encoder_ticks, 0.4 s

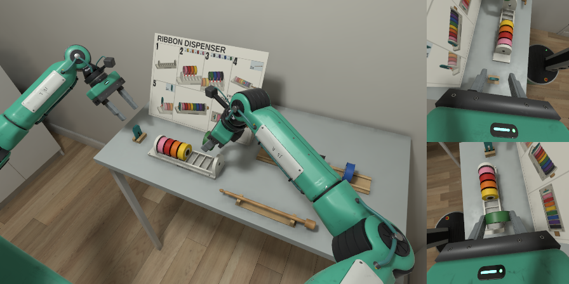R joints 66 22 -65 90 -95 73 -31, 619 44 110, 0 58 -81, 100 1 0, 54. L joints 47 51 -30 88 -83 97 -64, 613 342 133, 0 -60 -80, -100 0 0, 50. Torso joints 631. Base. Camera 150 -261 695, 58 37 -73, 45 -89 -9
2800,2296,1312,3070,962,2883,1699,54,2588,2632,1705,3052,1104,3148,1325,50,631,0,0,2048

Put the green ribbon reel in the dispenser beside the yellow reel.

2780,2232,1273,3059,906,2841,1747,45,2588,2632,1705,3052,1104,3147,1326,50,631,0,0,2048
